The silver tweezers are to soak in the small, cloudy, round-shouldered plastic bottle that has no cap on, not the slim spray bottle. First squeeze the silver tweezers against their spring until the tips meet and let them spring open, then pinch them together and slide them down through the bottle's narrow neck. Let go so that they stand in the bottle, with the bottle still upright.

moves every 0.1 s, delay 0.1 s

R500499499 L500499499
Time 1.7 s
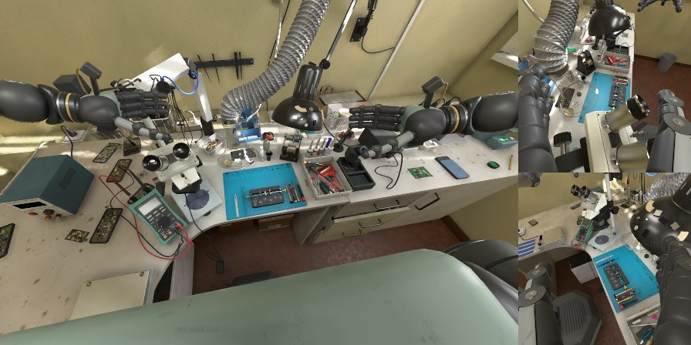C553 R560572332406533511515510598126t500425645i523574647m500574647r477574647e640575253 L436569343589536529532497405126t500576645i523426647m500426647r477426647e361572253

Li500498499r500498499
Li500490495r500490495
Li500486493r500486493
Li500480489r500480489
Li500485491r500485491
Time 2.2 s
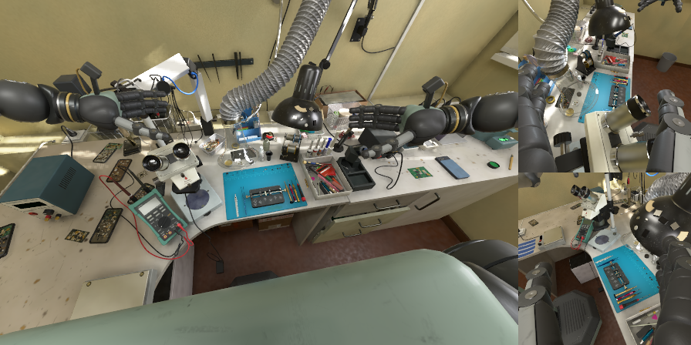C553 R561572332406533511515510598126t500425645i523574647m500574647r477574647e640575253 L436569343589536529532497405126t500576645i523412640m500426647r477412640e361572253

Li500487491r500487491
Li500491493r500491493
hold
hold
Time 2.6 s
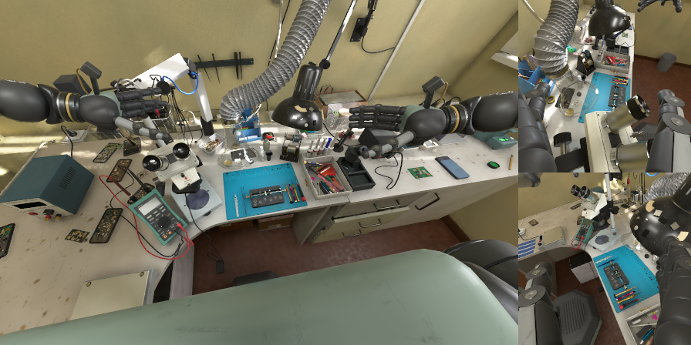C553 R561572332406533511515510598126t500425645i523574647m500574647r477574647e640575253 L436569343589536529532497405126t500576645i523398630m500426647r477398630e361572253

R500500503500499500500t500503500i500496500m500496500r500496500 L505497494501501501500t500496500m500504500
R500501511499498499500t500507500i500493500m500493500r500493500 L514494487503503503500t500493500m500508500
R501502519498497499500t500510500i500491500m500491500r500491500 L523494482505505506500t500490500m500510500
R502504524498497499500t500510500i500490500m500490500r500490500 L530495479507506508500t500489500m500510500
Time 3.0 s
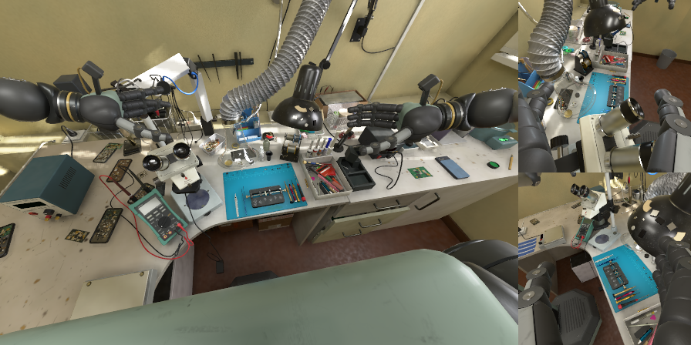C553 R561572337406534507512511599117t500431646i523566647m500566647r477566647e641569257 L442567339588539527528502404117t500569645i523398630m500434647r477398630e361572254

R504507526499498500500t500509499i500490499m500490499r500490499 L533498478508506509500t500491500m500510500
R505508526t500507499i500489499m500489499r500489499 L532502479509506509500t500492500m500510500
R506509525500501502500t500506500i500490500m500490500r500490500 L531504480509506509500t500494500m500511500
R506511524501502503500t500506500i500490500m500490500r500490500 L529506482509506509500t500494499m500511500
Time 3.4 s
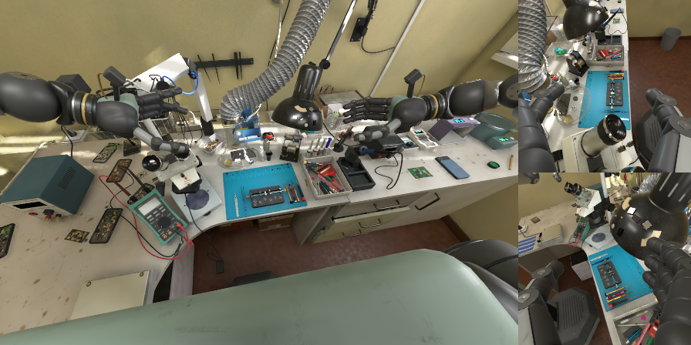C553 R563576348406533505510513599095t500441645i523553646m500553646r477553646e641557265 L456568330584548525518518403095t500559646i523399630m500447647r477399630e362571257

R507514523501503503500t500507500i500489500m500489500r500489500 L529508484510506509500t500494499m500511497
R507516521502503503500t500509500i500488500m500488500r500488500 L529510485510506508500t500493500m500511493
R507519518503504504500t500510500i500488500m500488500r500488500 L527512487509506508500t500492500m500511489
R507522515503505505500t500510500i500488500m500488500r500488500 L525512488509507508500t500491499m500510487
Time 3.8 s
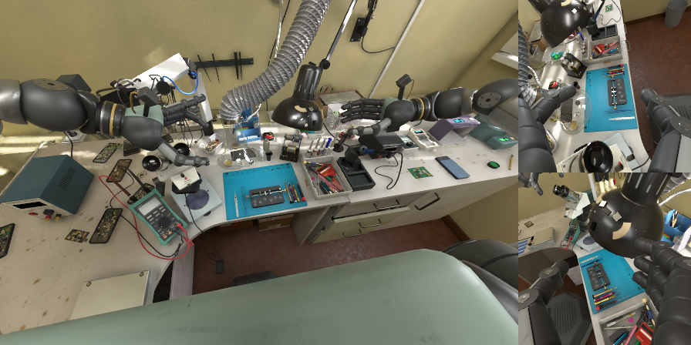C553 R565583358404528510513511599073t500449645i523540647m500540647r477540647e641553268 L468573324580555525506533406072t500552645i523399630m500462640r477399630e365572264

R506524511503505506500t500510500i500488500m500488500r500488500 L524513489509507507500t500491495m500510490
R503526506503506506500t500510500i500490500m500490500r500490500 L523515491509507507500t500491492m500510495
R500527501503507506500t500509500i500495500m500495500r500495500 L521518493509508508500t500491489m500510498e509498516
R498525496503508507500t500510500i500496500m500496500r500496500 L519519494509508508500t500491488m500510500e507494514
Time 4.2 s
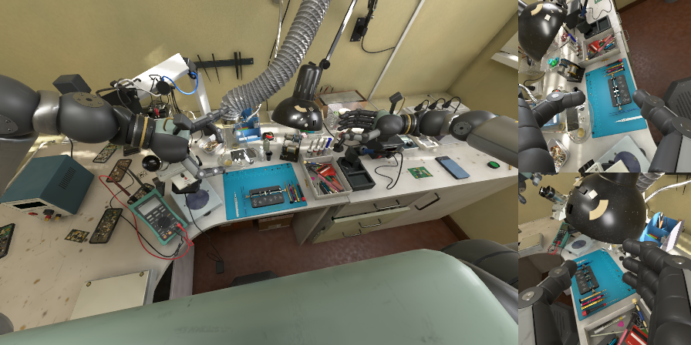C553 R567595362403519518520509598051t500459645i523528647m500528647r477528647e641556267 L478580321576561524491545411048t500540638i523399630m500474631r477399630e369572271

R496522493502508507500t500511500i500498500m500498500r500498500e502513489 L516521495509508508500t500490491m500511500e508497513
R494519490501508506500t500501499i500499500m500499500r500499500e501514488 L514523495508508508500t500491495m500505500e510502513
R494518488502508506500t500508498i500495499m500495499r500495499e500521485 L512525497508508508500t500493498m500505500
R493516488502507507500t500503500i500499500m500499500r500499500e499529480 L511527498508507508500t500494500
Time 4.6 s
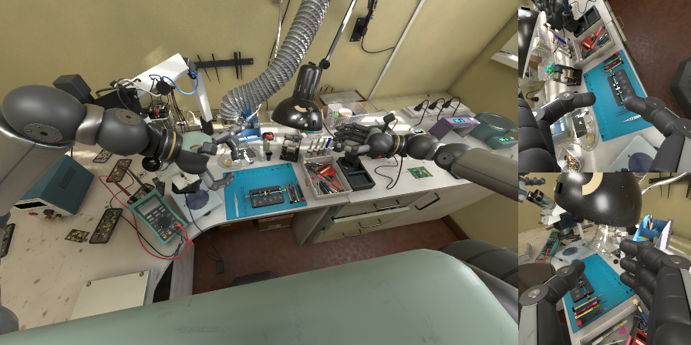C553 R565603360405510529530509595042t500466645i523526647m500526647r477526647e641561263 L484589320571566523477553418029t500530629i523399630m500483631r477399630e372572275

R492515487501507507500t500505500i500501500m500501500r500501500e497533478 L509529498509507508500t500494501
R491514487501507507500t500504500i500499500m500499500r500499500e496530478 L506531498509507508500t500494501
R490512487502507507500t500512497i500495499m500495499r500495499e495526479 L503532498509507508500t500494500
R489512487501507507500t500501500i500501500m500501500r500501500 L502533498509506508500t500495500
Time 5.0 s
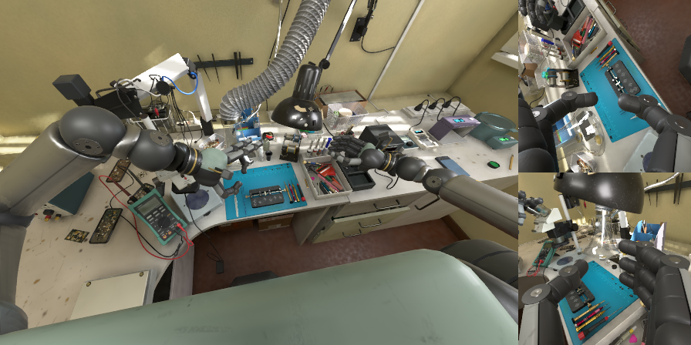C553 R562610355409497540540511591032t500473644i523523646m500523646r477523646e639576251 L488605319565572524459560431020t500523630i523399630m500485631r477399630e377577279

R488511487501506507500 L501533498509506508500t500495499
R488510487501506508500 L499533497510505509500t500495500
R487509487501506508500t500498501 L497533497510505509500t500497498i500500499m500506497r500500499
R486508487501506508500 L496532496510505509500t500499500i500499499m500501500r500499499
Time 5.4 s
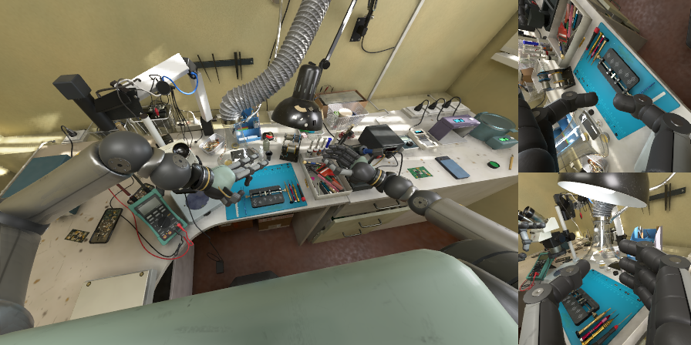C553 R557614350414486549547515587035t500473645i523525646m500525646r477525646e636587243 L488619319558576530446563444014t500518629i523399631m500486630r477399631e379584278

R485508487501505508500 L495532495510504509500t500499499m500502499
R485508488501505508500 L495530495509503510500t500499500m500497501
R485507488501505508500 L494529496509503510500i500496497m500498501r500496497
R485506488501505508500 L493527496509504511500
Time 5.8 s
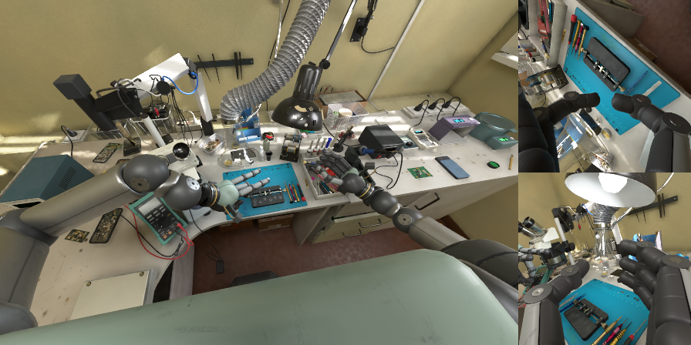C553 R551618345420475555551520583036t500472645i523526646m500526646r477526646e630597236 L486633318548579537434561456013t500517629i523399631m500486630r477399631e381590276

R484505488501505508500 L492525496509503511500i500498498r500498498
R483505488501505509500 L493523498508503511500
R483505488501505509500 L493521500507503511500
R484505488501505508500 L494520502507503512500
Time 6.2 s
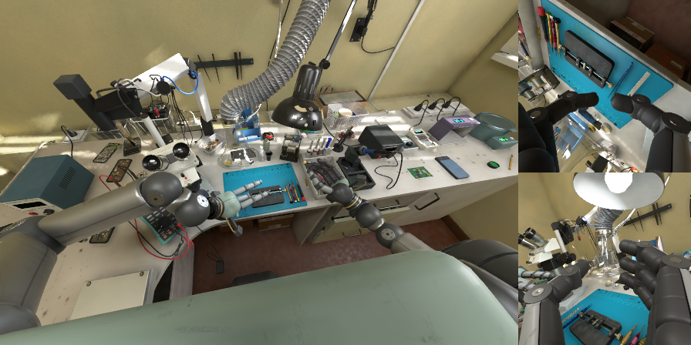C553 R544620341429465561555526579036t500472645i523526646m500526646r477526646e622607230 L483644317537582544422553467013t500516629i523397629m500486631r477397629e383595275

R485505487501505508500 L494519505506504512500
R485505487501505509500e479517487 L494519508505504512500
R485506487500505509500 L494519512503505513500
R486507487500506508500 L494519515502505513500
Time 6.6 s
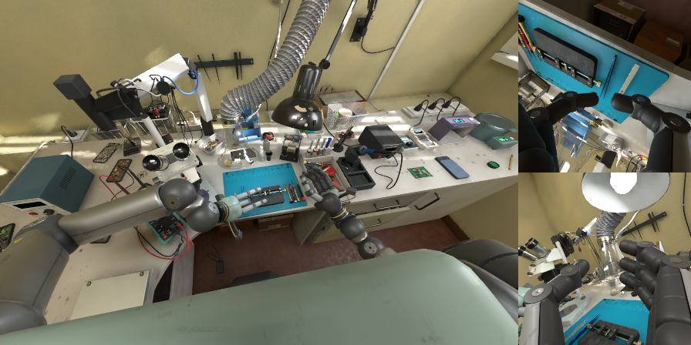C553 R538622336439456566557533575036t500472645i523526646m500526646r477526646e613614224 L480653321525584548412540476013t500516629i523397629m500486631r477397629e388598278

R487507487500505507500 L493518518500505512500
R488507488500505507500 L492517519497505511500e514491519
R490507489500504506500 L492514518495504509500e511482522
R492505491500503505500 L493511515494503507500e509479521
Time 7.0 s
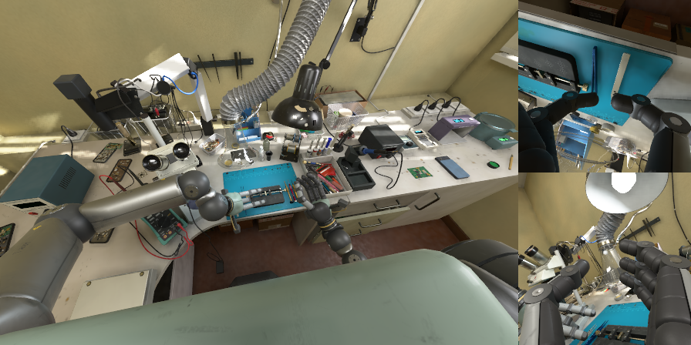C553 R534625331449450570559539571036t500472645i523526646m500526646r477526646e603619218 L477660329514589544405524482013t500516629i523397629m500486631r477397629e394594285

R495503494500502503500 L495506509496502504500e505485513
hold
L499500499
hold
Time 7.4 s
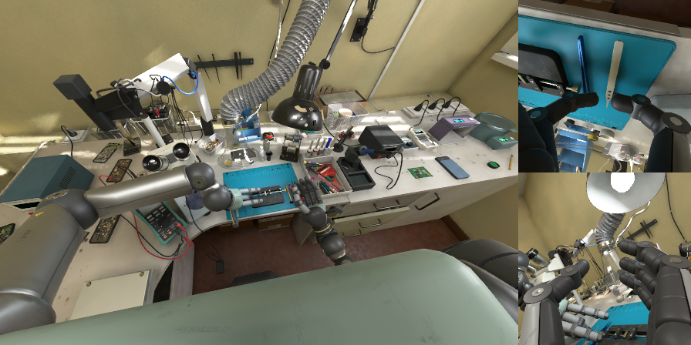C553 R533626330452449571559541569036t500472645i523526646m500526646r477526646e600621216 L475662332512591541404520483013t500516629i523397629m500486631r477397629e395590289

hold
R500499499
hold
R500499498 L500498498
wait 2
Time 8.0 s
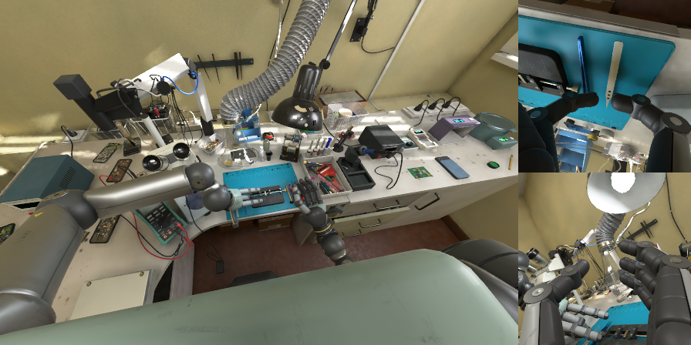C553 R533626329452449571559541570036t500472645i523526646m500526646r477526646e601620216 L475662332512591541404520482013t500516629i523397629m500486631r477397629e395590289

hold
R500499499 L500500500
L501501501499500501500
L502502502
L502502503
L502503503
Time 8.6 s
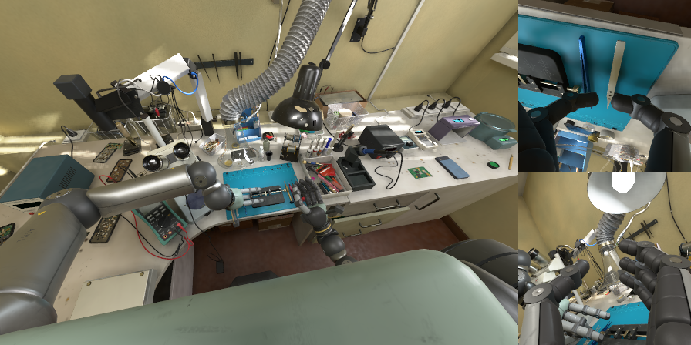C553 R533626330452449571559541570036t500472645i523526646m500526646r477526646e601620216 L476663332511591540404519482013t500516629i523397629m500486631r477397629e396590290

L502504502
L502503502
L501503500
L500503499
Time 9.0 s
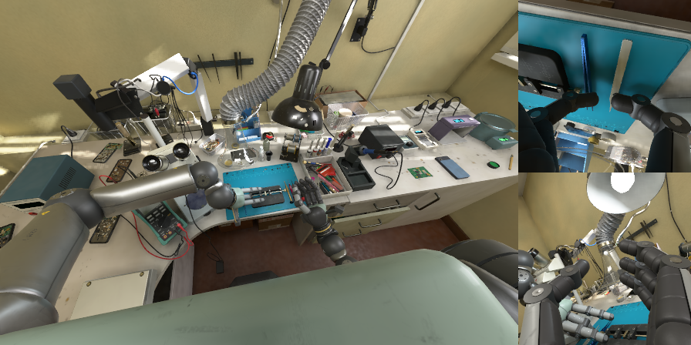C553 R533626329452449571559541569036t500472645i523526646m500526646r477526646e601620216 L477664334511591540404519482013t500516629i523397629m500486631r477397629e397591290

L499503499
L499503499
L500503499
L500503499
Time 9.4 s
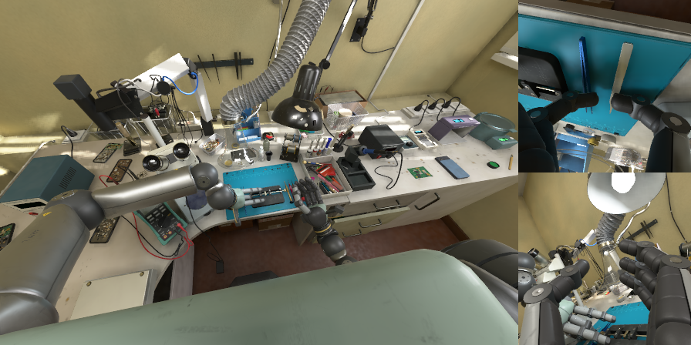C553 R533626329452449571559541570036t500472645i523526646m500526646r477526646e601620216 L477666334511591540404519482013t500516629i523397629m500486631r477397629e397592289

L500503499
L500504498t500500501
L500499499
hold
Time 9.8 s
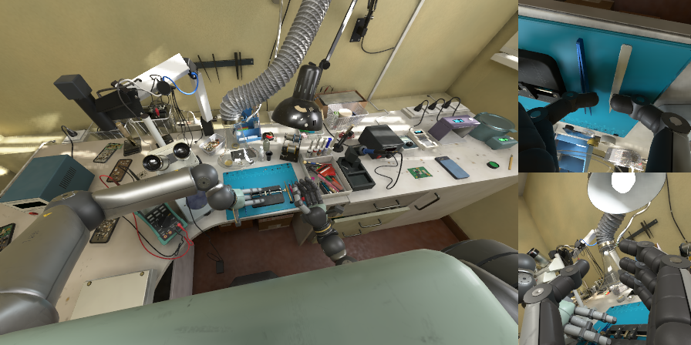C553 R533626330452449571559541570036t500472645i523526646m500526646r477526646e601620216 L476666334511591540403519482012t500515627i523397629m500486631r477397629e397592289

Lt500501502
Lt500501502
hold
hold
L499497498
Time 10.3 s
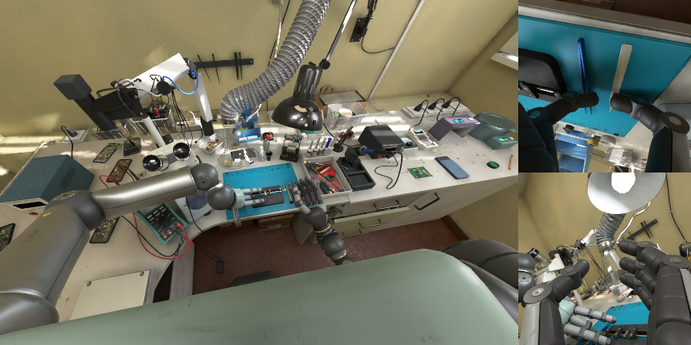C553 R533626330452449571559541570036t500472645i523526646m500526646r477526646e601620216 L476666334511591540403519482012t500516629i523397629m500486631r477397629e397592289

L498494498t500502502
L495495498
L493498498t500501500
L494501499t500500499
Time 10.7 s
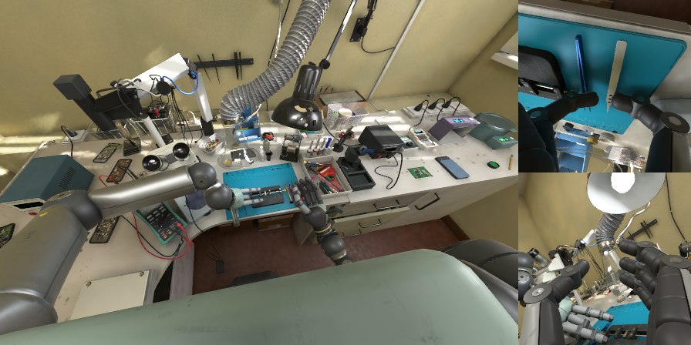C553 R533626329452449571559541570036t500472645i523526646m500526646r477526646e601620216 L475665333511591540404519482013t500517630i523397629m500486631r477397629e395591288

L497504499
L498506499t500499499
L499505499
hold
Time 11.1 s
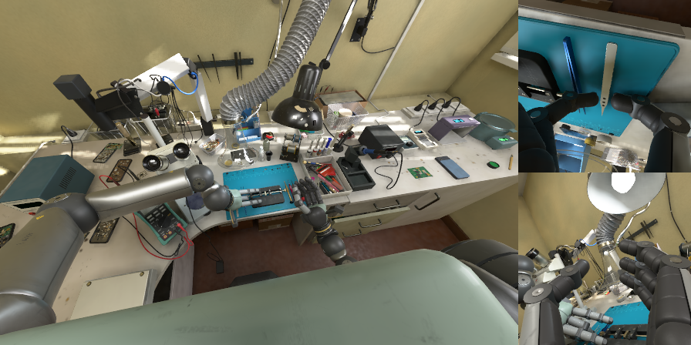C553 R533626329452449571559541570036t500472645i523526646m500526646r477526646e601620216 L474667333511591540404519482012t500516628i523397629m500486631r477397629e394592287

L500502499
Lt500501501
L501501499
Lt500500501m500502500
Lt500497501m500505500
Lm500505500
Lt500497501m500505500
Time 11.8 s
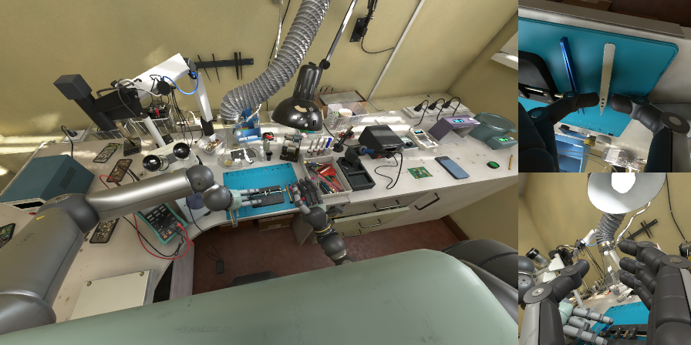C553 R533626330452449571559541570036t500472645i523526646m500526646r477526646e601620216 L474667333511591540403519482007t500514628i523397629m500489631r477397629e394592287

Lt500497501m500505500
Lt500497501m500500499
Lt500500499i500501501m500504497r500501501
Lt500497498i500505504m500509494r500505504
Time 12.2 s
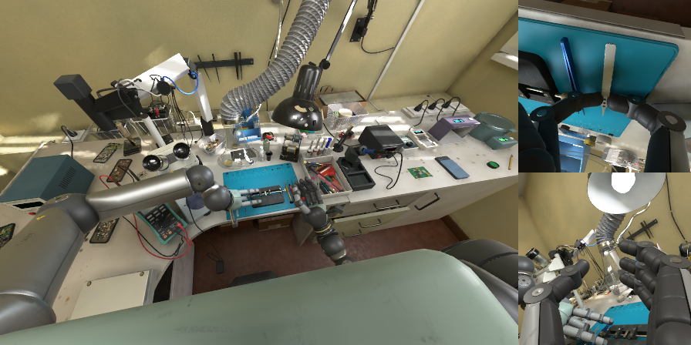C553 R533626330452449571559541570036t500472645i523526646m500526646r477526646e601620216 L474667333511591540403519482003t500511628i523397629m500490631r477397629e394592287

Lt500495496i500506505m500515491r500506505
Lt500494496i500506505m500515491r500506505
L501498498500500499500t500493496i500506505r500506505
R498501497500501501500 L504487492500497497500i500506505r500506505
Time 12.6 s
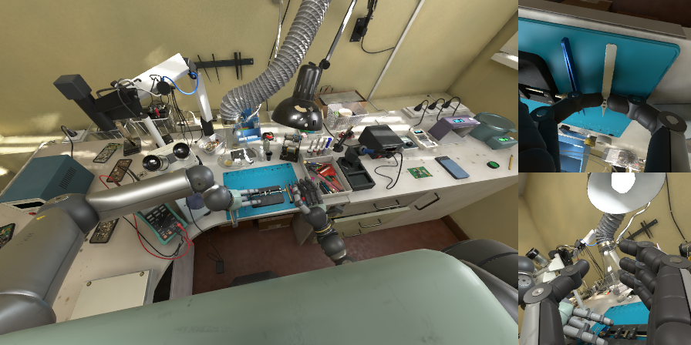C553 R533626330452449571559541570036t500472645i523526646m500526646r477526646e601620216 L474667333511591540404519482003t500512628i523402633m500491631r477402633e394592287

R497502496 L508475487500493494500i500506505r500507505e498488507
R497503494500502502500 L511474488500490490500t500495497i500507505m500510494r500507504e498484507
R496503494500502503500 L512480490499487488500t500497498m500507496r500505503e497492503
R495504494500502503500 L513486492498486487500i500503502r500506503e498501498
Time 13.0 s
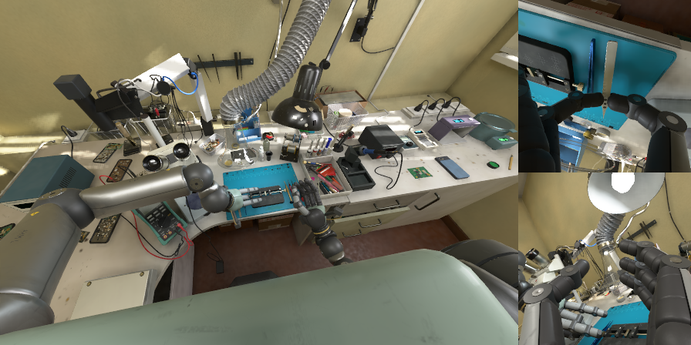C553 R532627328454448572560542568036t500472645i523526646m500526646r477526646e598621215 L477659330515590541408528473003t500512628i523408638m500492631r477411639e393589289

R495505493500502503500 L513489494498486487500i500502501r500507504
R495506492500503503500 L513492495499486487500m500506496
R495507492499503503500 L513493495499485487500i500502501r500505502
R495507491499503503500 L512493497499485487500i500503502
